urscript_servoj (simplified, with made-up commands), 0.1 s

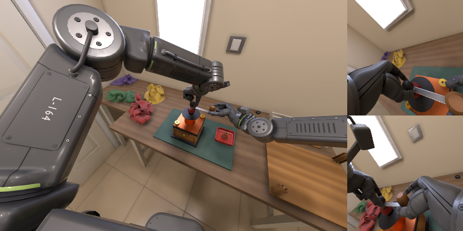R joints 120 47 -143 121 150 30 32, 545 -85 229, 22 91 -36, 97 -24 0, 18, tips 13 18 104, 13 61 105, 5 36 62, -8 34 56, -18 33 50. L joints 122 2 -124 85 91 -75 110, 569 -1 235, 0 0 -100, -84 -54 0, 13, tips 12 -20 105, 13 -55 106, 5 -36 62, -9 -34 55, -18 -33 50. Torso joints 702. Base. Camera 135 13 575, 70 13 -70, 18 -98 0
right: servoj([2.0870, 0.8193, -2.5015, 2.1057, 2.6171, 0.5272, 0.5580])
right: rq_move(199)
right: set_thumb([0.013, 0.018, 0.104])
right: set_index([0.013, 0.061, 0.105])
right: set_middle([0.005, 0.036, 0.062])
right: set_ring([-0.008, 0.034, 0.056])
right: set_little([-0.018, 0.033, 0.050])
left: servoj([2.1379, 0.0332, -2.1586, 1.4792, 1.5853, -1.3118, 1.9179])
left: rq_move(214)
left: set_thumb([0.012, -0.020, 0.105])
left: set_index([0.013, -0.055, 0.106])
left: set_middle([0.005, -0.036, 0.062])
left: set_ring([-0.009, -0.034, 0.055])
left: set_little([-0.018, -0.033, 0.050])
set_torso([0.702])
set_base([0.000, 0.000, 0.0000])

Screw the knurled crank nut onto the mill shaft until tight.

right: servoj([2.0875, 0.8183, -2.5018, 2.1063, 2.6184, 0.5282, 0.5574])
right: rq_move(200)
right: set_thumb([0.013, 0.019, 0.104])
right: set_middle([0.006, 0.036, 0.062])
right: set_ring([-0.009, 0.034, 0.056])
left: servoj([2.1414, 0.1431, -2.1375, 1.6017, 1.4693, -1.1459, 1.7037])
left: rq_move(255)
left: set_thumb([0.014, -0.034, 0.101])
left: set_index([0.015, -0.044, 0.102])
left: set_middle([0.005, -0.036, 0.059])
left: set_ring([-0.009, -0.034, 0.052])
left: set_little([-0.017, -0.033, 0.048])
set_base([0.000, 0.000, 0.0003])
